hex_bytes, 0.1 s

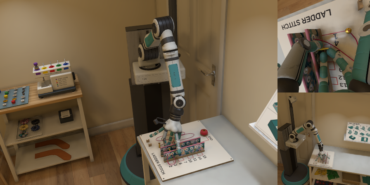R 71 1048 1279, -29 91 -31, 73 42 54, 15, tips 0 -16 146, 110 -36 131, 9 12 146, -9 12 146, -113 -37 129. Base. Camera 1095, -4 48 88, 100 9 0

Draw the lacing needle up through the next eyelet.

7FC7FF804800800800E76800800800800800800800800800800800800800800800800800800
